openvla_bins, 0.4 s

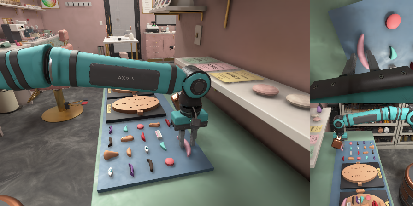R 112 139 605, 0 90 43, -97 10 -20, 29. Camera 418, -1 -90 -43

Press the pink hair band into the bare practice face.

128 129 128 128 128 128 0
